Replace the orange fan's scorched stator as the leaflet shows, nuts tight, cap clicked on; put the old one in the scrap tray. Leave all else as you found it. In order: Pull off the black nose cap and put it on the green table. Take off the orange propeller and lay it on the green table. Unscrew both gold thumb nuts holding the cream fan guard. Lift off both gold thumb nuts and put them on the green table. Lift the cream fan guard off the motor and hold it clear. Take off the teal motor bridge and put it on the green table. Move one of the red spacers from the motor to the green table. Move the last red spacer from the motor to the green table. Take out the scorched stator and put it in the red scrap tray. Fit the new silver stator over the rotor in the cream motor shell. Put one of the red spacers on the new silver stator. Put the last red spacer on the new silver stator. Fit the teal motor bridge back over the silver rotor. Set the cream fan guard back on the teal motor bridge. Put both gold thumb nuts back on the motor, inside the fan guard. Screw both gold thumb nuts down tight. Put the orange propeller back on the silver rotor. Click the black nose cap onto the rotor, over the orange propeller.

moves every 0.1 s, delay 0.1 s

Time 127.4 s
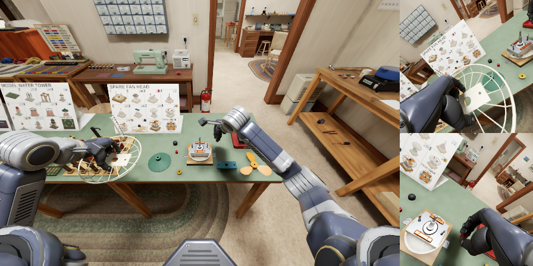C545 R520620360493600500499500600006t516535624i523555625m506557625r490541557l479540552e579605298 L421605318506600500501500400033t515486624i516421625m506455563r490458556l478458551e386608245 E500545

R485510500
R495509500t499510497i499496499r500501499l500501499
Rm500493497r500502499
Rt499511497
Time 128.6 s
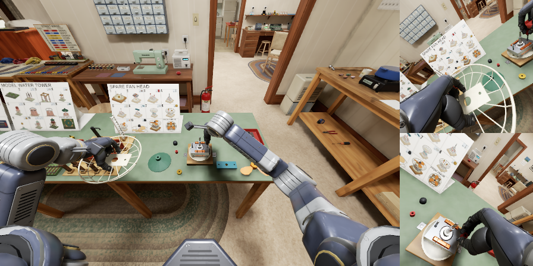C545 R508624359493600500499500600006t516535624i523554625m507557625r490543556l478542551e574606299 L421605318506600500500500400033t515486624i516421625m506455563r490458556l478458551e386608245 E500545

hold
hold
hold
R498506501
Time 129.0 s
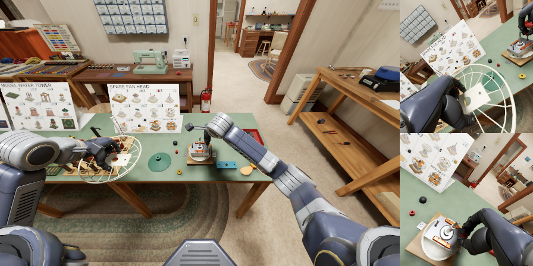C545 R508625359493600500499500600005t516535624i523554625m507557625r490543556l478542551e574607299 L421605318506600500500500400033t515486624i516421625m506455563r490458556l478458551e386608245 E500545

R498511501i499497499
R499513501
R499513501
R499513501
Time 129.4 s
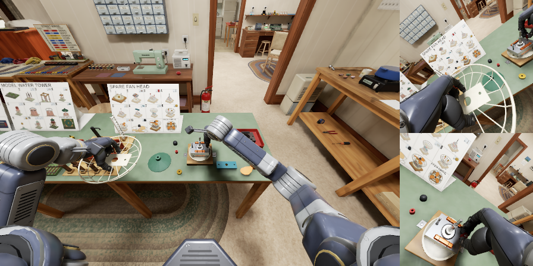C545 R508629359493600500499500600006t516535624i523554625m507557625r490543556l478542551e574608297 L421605318506600500500500400033t515486624i516421625m506455563r490458556l478458551e386608245 E500545

R499512501
R499508501
hold
hold
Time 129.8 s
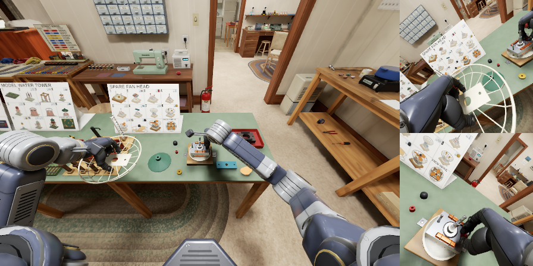C545 R508633359493600500499500600006t516535624i523554625m507557625r490543556l478542551e574611296 L421605318506600500500500400033t515486624i516421625m506455563r490458556l478458551e386608245 E500545

Rt500509497i500497499m499493497
R499502501t500503499i500499500m500498499
Rt500499500i500501500m500501500
R499501501t500498500i499502500m500502500
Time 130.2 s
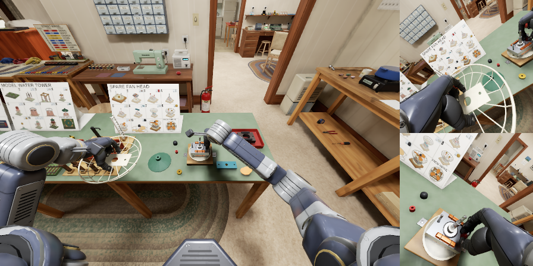C545 R508633359493600500499500600007t515534624i524554625m506558625r490543556l478542551e574611296 L421605318506600500500500400033t515486624i516421625m506455563r490458556l478458551e386608245 E500545

Rt500497500i500504500m500503500
R499498501t500496500i500505500m500504500
R499488501t500493500i500510500m500508500r500498504l501498504e504493504
R499477501t500495500i500509500l500499503e504488508
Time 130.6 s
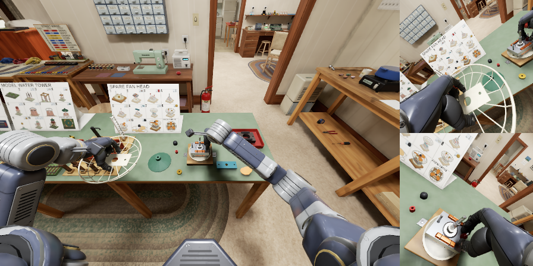C545 R508632358493600500499500600014t515531624i523558625m506561625r490543556l478542551e574610296 L421605318506600500500500400033t515486624i516421625m506455563r490458556l478458551e386608245 E500545

R499472502500499501500m500504500r500498506l501498505e504488508
R499471501500497503500l500500503e506490506
R500470501499493507500r500500504l500500503
R498471502499489510500r500500502l500500502
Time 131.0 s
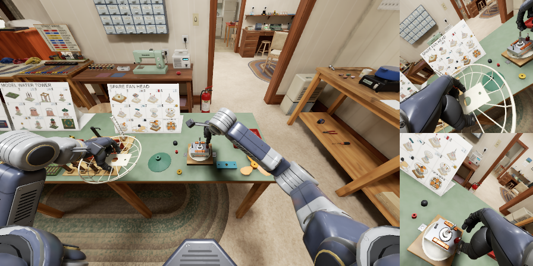C545 R508619358490599500496500600026t515526624i523567625m506567625r490541562l478540556e575605300 L421605318506600500500500400033t515486624i516421625m506455563r490458556l478458551e386608245 E500545

R485480505500485507500r500500502
R469492507501483501500r500500502l501500501
R459499508501483496500l501500501
R455501509502483495500r500499501e480484516
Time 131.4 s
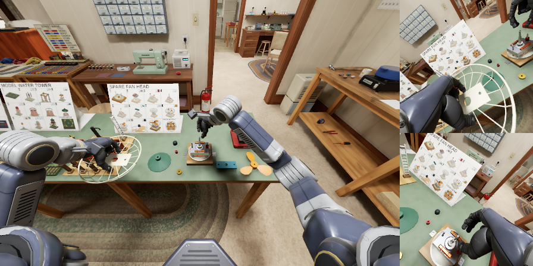C545 R501611360483598497476499597026t515526624i523567625m506567625r490541565l478540558e574601303 L421605318506600500500500400033t515486624i516421625m506455563r490458556l478458551e386608245 E500545

R455502509503483495500l500499501e478483515
R456503508503483495500e476485513
R456504508502483495500
R459507508502483495500
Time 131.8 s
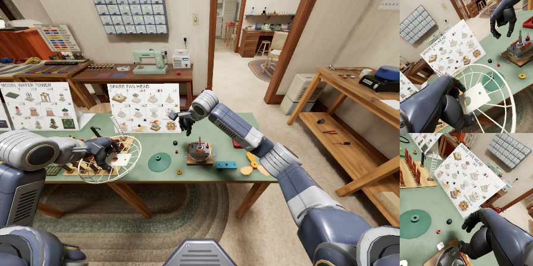C545 R483611363492600496451499587026t515526624i523567625m506567625r490540566l479539559e562593310 L421605318506600500501500400033t515486624i516421625m506455563r490458556l478458551e386608245 E500545

R469519506504483496500
R480533504505484496500
R491544502504485496500
R497548501504487496500e506518491
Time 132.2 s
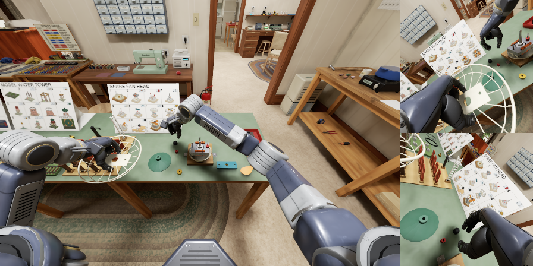C545 R469621365501600501428500570026t515526624i523567625m506568625r490540566l479539560e552592312 L421605318506600500501500400033t515486624i516421625m506455563r490458556l478458551e386608245 E500545

R499545501503492498500e507517491
R499536501
R499521501
R499508501
